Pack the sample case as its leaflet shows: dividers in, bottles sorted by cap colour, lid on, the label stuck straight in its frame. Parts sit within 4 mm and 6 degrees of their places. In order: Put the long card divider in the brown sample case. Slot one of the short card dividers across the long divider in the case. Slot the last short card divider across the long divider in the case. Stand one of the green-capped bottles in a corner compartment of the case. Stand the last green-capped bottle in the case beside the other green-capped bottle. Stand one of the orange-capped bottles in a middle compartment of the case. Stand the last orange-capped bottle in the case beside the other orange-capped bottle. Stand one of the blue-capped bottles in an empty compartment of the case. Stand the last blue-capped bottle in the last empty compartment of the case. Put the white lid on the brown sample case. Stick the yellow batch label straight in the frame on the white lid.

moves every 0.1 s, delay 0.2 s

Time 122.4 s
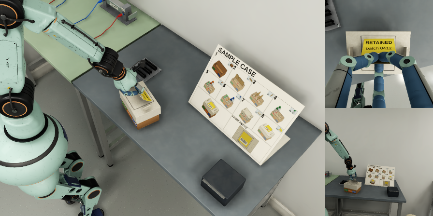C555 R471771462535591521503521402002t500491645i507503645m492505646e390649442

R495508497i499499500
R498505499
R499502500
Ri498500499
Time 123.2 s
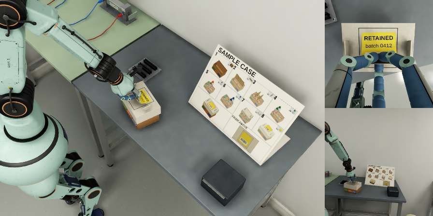C555 R468775461535591520503521402001t500491645i507503645m492505646e391650442

R501502501500502500500
R500504501500502500500
R499506501
R499508500500501500500
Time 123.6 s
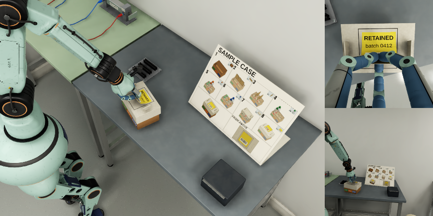C555 R469776461536591520502521402001t500491645i507503645m492505646e392650442

R499508499
R499507499
R499506500
R499505500
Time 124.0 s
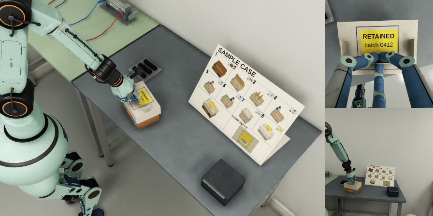C555 R468779461536591519500521402002t500491645i507503645m492505646e395651443

R500504500
hold
hold
Rt500501500m502499500
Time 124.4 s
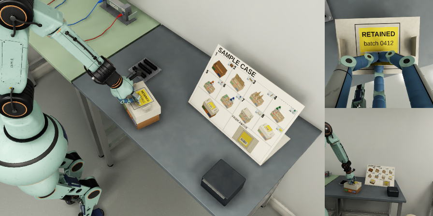C555 R467780461536591519500521402001t500491645i508503645m492505645e395651443

R501501501i499500500m501499500
R501500501t500499500i501501500m499500500
Rt500496500i503502500m497501500
R501499501t500494500i505503500m495503500
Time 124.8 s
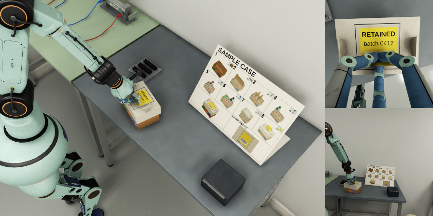C555 R467780461536591519500521402002t500491646i508503645m492505646e395651443

Rt500493501i506504501m493504501
R500498500i505504501m492504501
R502499501t500497501m493504501
R503499502m493504501
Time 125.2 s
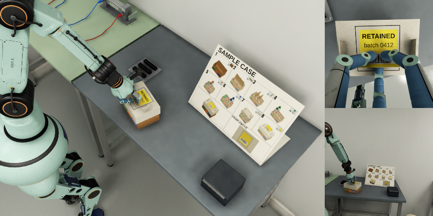C555 R468780461536591519500521402013t500484646i513506646m488507645e395651443

R503500502i501501501m494503502
R503500501
hold
R499501500m496502503
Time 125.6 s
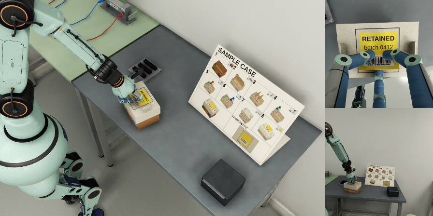C555 R469779462536591519500521402019t500483647i515508646m484509645e395651443

R496501499m497502503
R495500497
R493500496
R492500495
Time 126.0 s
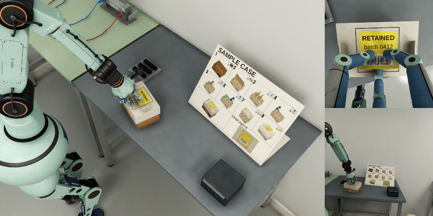C555 R468779461536591519501521402019t500483647i515508647m485508646e395651443

R492500495m495503502
R493500496m495504502
R494500497
R496500498m495504502
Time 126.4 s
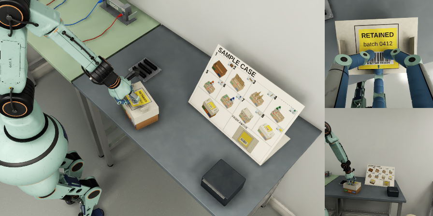C555 R465779459536591520501521402019t500483647i515508647m485508647e393650442

hold
hold
hold
hold
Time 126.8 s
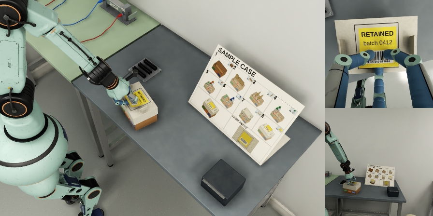C555 R464779459536591520500521402020t500483647i515508647m484510647e392650442

R500501500
hold
Rm495502501
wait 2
R501501500
R502501501m496502502
R502502502
R503502502
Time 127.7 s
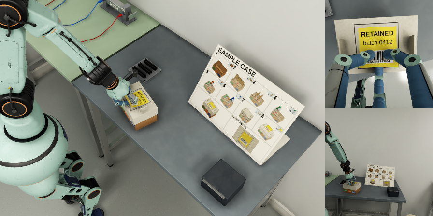C555 R464779459536591519500521402020t500483647i515508647m484509646e392650442

R504502502
R504501502
R503501502
R503501502m494504503
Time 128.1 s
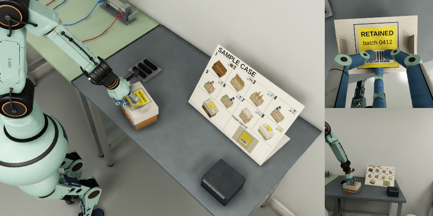C555 R465780459536591519500521402019t500483647i515508647m485508646e393650442

hold
hold
Rm493504504
hold
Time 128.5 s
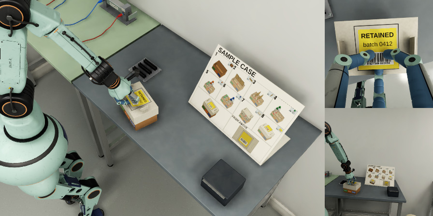C555 R465780460536591519500521402018t500483647i515508647m486508646e393651442

Rm492505504
hold
hold
Rm491505504
hold
Rm490506504
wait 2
Rm489506505
hold
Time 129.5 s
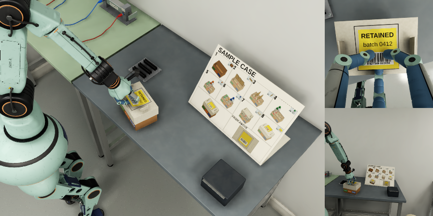C555 R465780460536591519500521402018t500483647i515508647m486508646e393650442

hold
hold
Rm488507505
hold
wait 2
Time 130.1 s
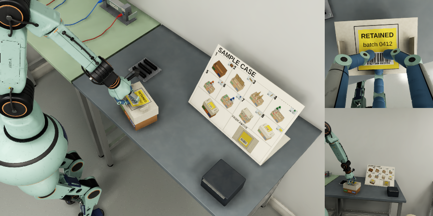C555 R465779460536591519500521402018t500483647i515508647m485508646e393650442

Rm487507504
hold
Rm487508504
hold
R500501500m487508505
hold
R499501499
R497501499m487508505
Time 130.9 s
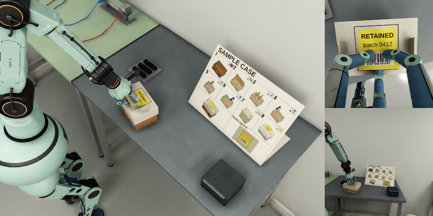C555 R465779460536591519500521402019t500483647i515508647m485509646e393650442

R496501498
R496502497m486508505
R496502497
R496502498
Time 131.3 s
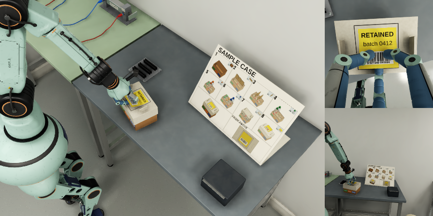C555 R464779459536591519500521402019t500483647i515508647m484509647e392650442

R496502499
R497501499
R498501499m488507504
hold
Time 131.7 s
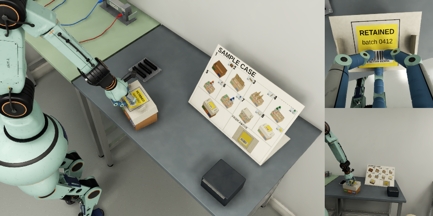C555 R462779458536591519501521402021t500483647i515508647m482510647e391650442

hold
Rm491506503
hold
hold
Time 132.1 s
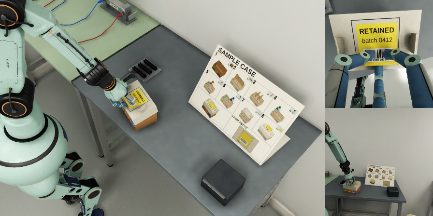C555 R462779457536591519500521402021t500483647i515508647m482510647e390650442

R502501502499500501500t500496500i503502500m489507503
R504500502499499503500t500494500i505503500m486508502
R505500503499499503500t500494500m486508502
R505500503498499503500t500495500i505503500m486508502
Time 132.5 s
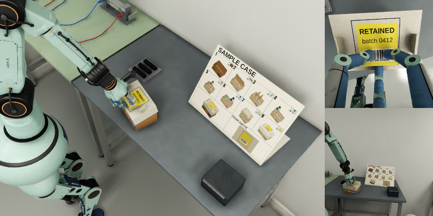C555 R462779458534592519501520402026t500479647i517510647m480512647e391650442

R504500503498499503500t500496500i504503500m486508502
R504500503499500503500t500495500i505503500m486508501
R504501503499500503500t500495500i505503500m487508500
R504501503498499502500t500494500i505503500m487507500
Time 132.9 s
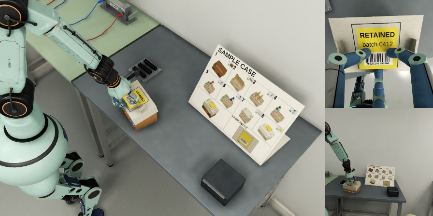C555 R464779459529594517501517401040t500474647i523513647m472516647e392650442

R504501503498499502500t500495500i505503500m489507500
R504501503499500503500t500494500i506503500m489507500
R504501503499500503500m492505500
R504501503499500502500t500494500i505503500m492505500
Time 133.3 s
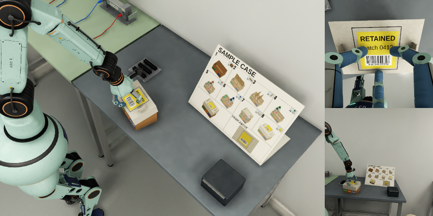C555 R465779459526595514501515401054t500468647i528516647m464521646e394651443

R503501503499499502500m494503501
R503501502499499503500t500494500i505503500m494503501
R504500502498500503500
R504501502498500503500t500494500i506503500m494502500
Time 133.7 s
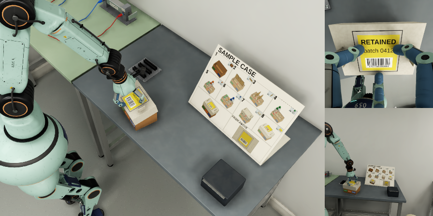C555 R466779460522597513501513401067t500461647i533519647m459524646e396651444

R503501503499499502500m497501500
R503501503499499502500t500494500i506503500m496502500
R503501503499500503500m497501500
R504501502498500503500t500494500i505503500m496501500
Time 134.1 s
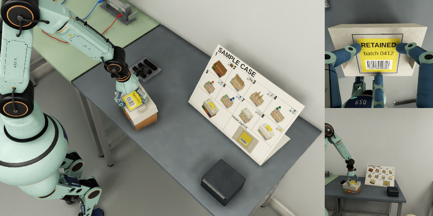C555 R468779461518598510502510401078t500455647i538522647m455527647e398652444

R504500502498499502500i504503500m499500500
R503501502499499502500i504503500m502499500
Rm504498500
hold
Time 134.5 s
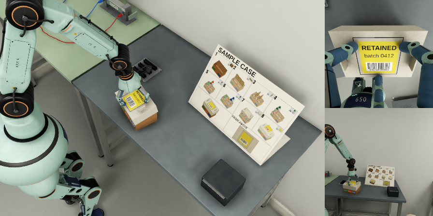C555 R469779462513599508502507400088t500449647i543525647m452527647e402654446

Ri500500499m504498500
hold
R500500500500500501500i500499500m503499500
R501501501499500502500
R501502501498500503500m501500500
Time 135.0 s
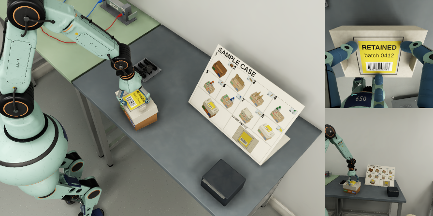C555 R469779462513599508502507400086t500449647i544526646m455526647e402654446

R501502501498500504500
R502503501497500505500
R503503502497500505500
R503503502497500506500m499500500
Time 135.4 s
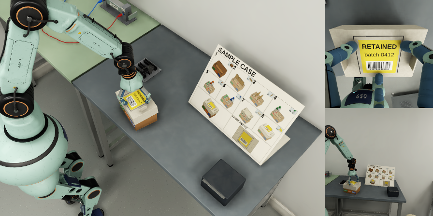C555 R469779462508600505502505400086t500449647i545525647m457526647e404655446

R502503502497500506500
R502503501497500505500
R502503501497500504500
R502504501498500504500i500501500
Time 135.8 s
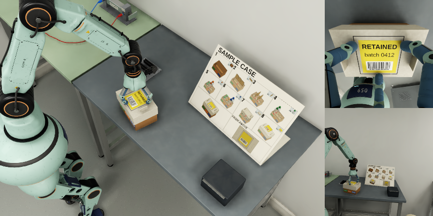C555 R470781463499600500501500400086t500449647i545525647m456525647e410658449

R501504501499500504500
R501504501499500503500
hold
hold
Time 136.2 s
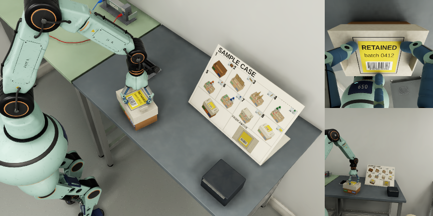C555 R471780463495600497502497400085t500449647i544526646m456525647e411659449

R500502500i501500501
R500499500
R500495500500501501500
R500491500501503500500t500506500i495497501m505497500
R500491501502506499500t500512500i490494500m510494500
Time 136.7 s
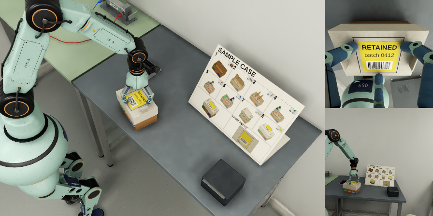C555 R471780463494600496502496400086t500449647i544526646m456525647e411659450

R500494501504509498500t500512500i490494500m510494500
R501497501505513497500t500512500i490494500m510494500
R501499501505515496500t500512500i489494500m511494500
R500501502505514495500t500512500i489494500m511494500
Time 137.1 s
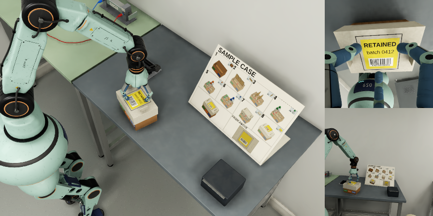C555 R471777464496600501490500400065t500460647i536521647m465520647e408657448

R501501502506514495500t500513500i489493500m511494500
R501500501506515496500t500513500i489493500m511494500
R500500501505515496500t500503499i496497499m504498499
R500501502505515496500t500513494i483490492m517490492
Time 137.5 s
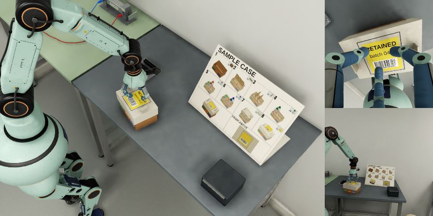C555 R472777465503600508472509405041t500473647i525515647m475514647e406656447

R500501502506515496500t500504499i495497498m505497498
R501500502506515495500t500515494i483490491m517490491
R501500502505515495500t500497503i503502504m496502504
R500501502505515496500t500504499i494497498m506497498
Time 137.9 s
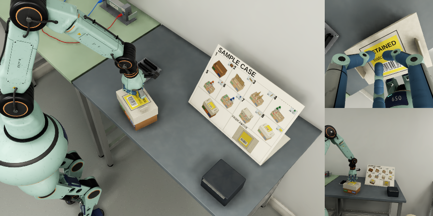C555 R472777466511598515451518415012t500485643i512507643m488507643e403654445

R500501502506514496500t500493504i508505505m492505505
R500501502506514496500t500495502
R500501502505515496500
R500500502505514496500m497502502
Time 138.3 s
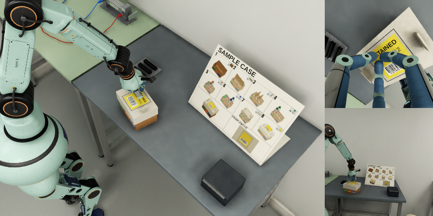C555 R473777467523595520433530432010t500486645i511506644m489506644e400653445

R500500502505513496500
R500501501504510497500
R500500501502506498500
R500500500501503499500
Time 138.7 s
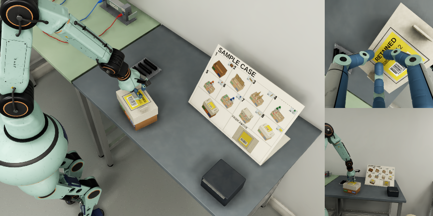C555 R473777468532593521424538448020t500482646i515509646m485509646e398652444

hold
hold
R501501501
R502503502
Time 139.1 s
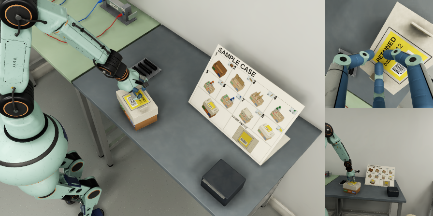C555 R473777468535591521421540453020t500482646i515509646m484509647e397652445

R503505502
R503506502
R501505501
R498504499
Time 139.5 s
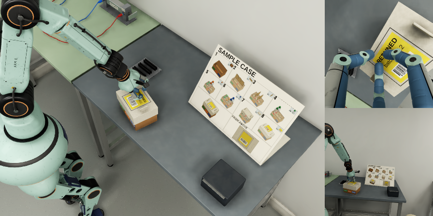C555 R474779468535592521422540453020t500482646i515509646m484509647e399653445

R493503496
R488502494i500502501
R485502492m499503501
R484501490i501504502m498504501
